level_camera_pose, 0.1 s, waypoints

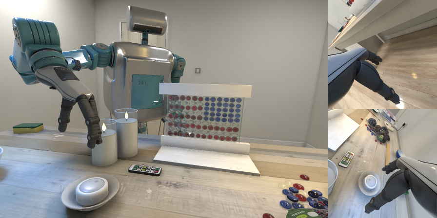R -179 112 332, -3 100 2, 86 4 -51, 96, tips 15 -12 123, 21 105 125, 4 106 126. L 121 355 835, 0 100 0, -57 0 82, 96, tips 15 12 123, 21 -106 124, 4 -106 125. Camera 1007, 0 17 99, 100 -2 0
R455528333497600502586504449096t500500500i500500500m500500500 L530589459500600500443500582096t500500500i500500500m500500500

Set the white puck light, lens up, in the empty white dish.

done
